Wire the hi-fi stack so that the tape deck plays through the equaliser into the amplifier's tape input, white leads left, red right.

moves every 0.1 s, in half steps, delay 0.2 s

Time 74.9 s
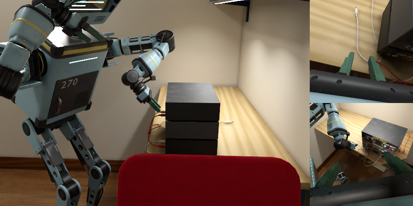C519 R443529525565564541560489421110e386549454 L507621583566575498497500400036e514542637

L606496521499510498500e482518592
L607496515501508497500e485516569
L607496508499508498500e487504544
L607498501e494496520
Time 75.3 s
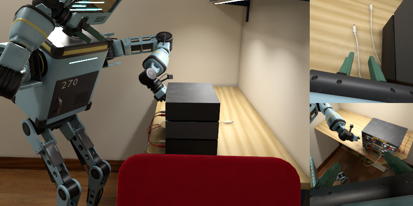C519 R444529525565564541560489421110e387550454 L530621588566575493489500401036e512546659

L607494496499502498504e500494500
L606496492e505496485
L608496488500502500508e507496474
L607500486e509500466
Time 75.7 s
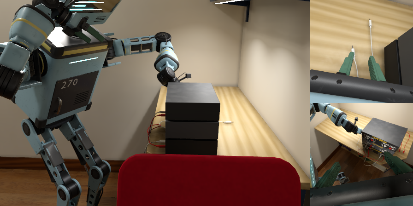C519 R444529525565564541560489421110e387550454 L550620589566574490485500401037e511546664

L604504484500502500509e512504455
L598510483
L591514483500500500504
L569522482499500498500
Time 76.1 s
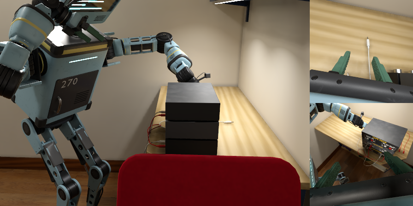C519 R443529525565564541560489421110e386549454 L574619587566574490484500401055e513546656

L547532480
L523542481
L505542482
L499534487
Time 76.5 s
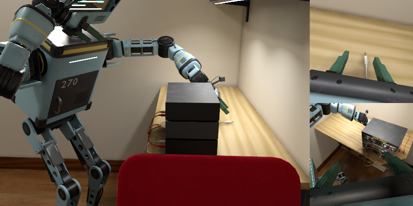C519 R444529525565564541560489421110e386549454 L592624583566574489484500401061e515551646

L499520491
L500510496
hold
hold
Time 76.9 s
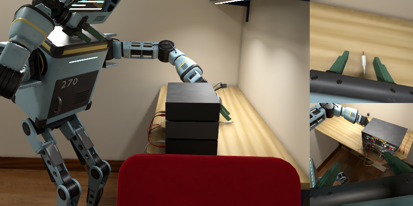C519 R444529525565564541560489421110e386549454 L593631580567574489484500401061e515556641

hold
L498500501
L496504505e501494502
L495508508
L498510504
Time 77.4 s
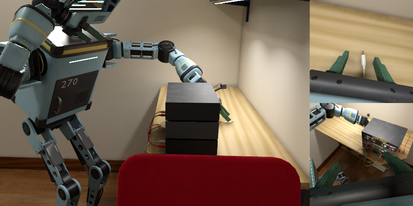C519 R444529525565564541560489421110e386549454 L593632580567574489484500401061e515556641

L501510502
L500512500
L497512499
L499512498
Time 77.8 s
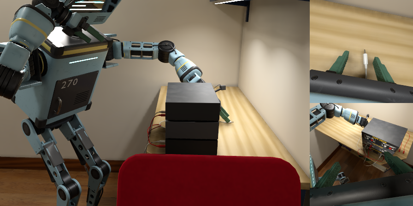C519 R444529525565564541560489421110e387549454 L593634581567574489484500401061e515556641

L500512500
L500512500
L500512500
L500500500
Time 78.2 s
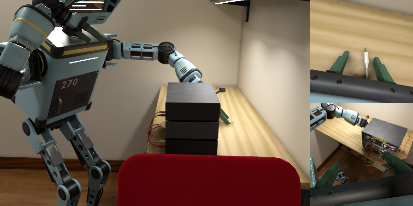C519 R443529525565564541560489421110e387549454 L592636581567574489484500401061e515558640

hold
hold
hold
hold
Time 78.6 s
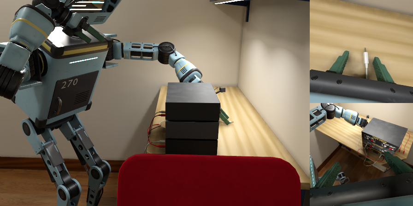C519 R444529525565564541560489421110e387549454 L592636581567574489484500401061e515558641

hold
L501500502500500500460
L501500502500500500460
L500500500500500500460
L500500500500500500460
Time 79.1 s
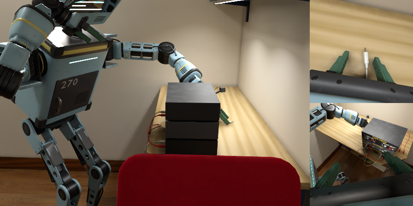C519 R444529525565564541560489421110e387549454 L592636581567574489484500401055e515558640

hold
hold
hold
hold
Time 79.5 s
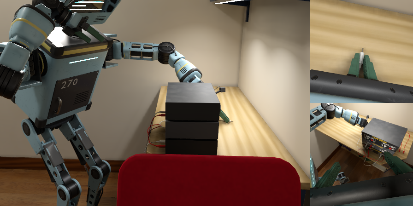C519 R443529525565564541560489421110e387549454 L592636581567574489484500401011e515558641

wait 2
L501492502
L500482504
L497464507
L493450511
L478444514
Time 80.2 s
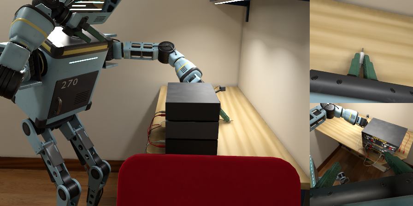C519 R444529525565564541560489421110e387549454 L593635581567574489484500401011e515557642

L458444512e492458548
L435446510e491456549
L418452509
L408458508
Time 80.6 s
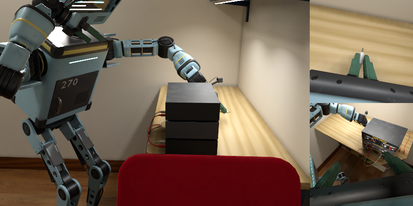C519 R444529525565564541560489421110e387549454 L588623584567574489484500401011e514550650

L405458508
L404458506e487478539
Re497498499 L403458507e487478532
L403458507e487480525
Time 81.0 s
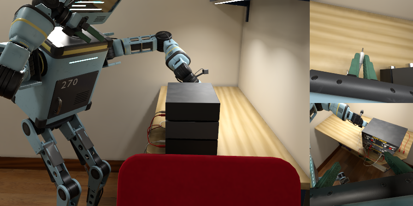C519 R444529525565564541560489421110e387549454 L569613586567574489484500401011e511544661

L404462509e489484524
L404458506e491480515
L404460502
L404474494501498502500
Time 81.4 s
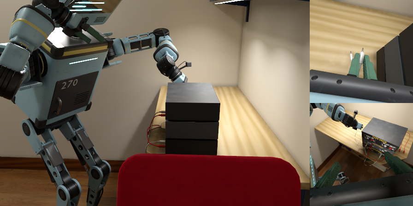C519 R444529525565564541560489421110e387550454 L548604588567574489483500401011e509540668

L407480483500496500500
L407494469501496502500e518476427
L408504456501496502500e522476403
L415510445e519486384
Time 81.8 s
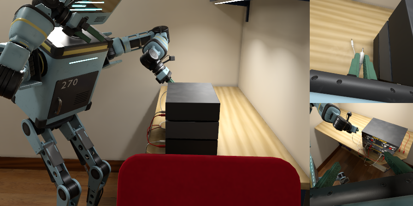C519 R443529525565564541560489421110e387549454 L527597587567573489485500401011e509536665

L424512437501496502500e514492380
L438512425498496501500e504498376
L453512414e495502380
L466510405498498501500
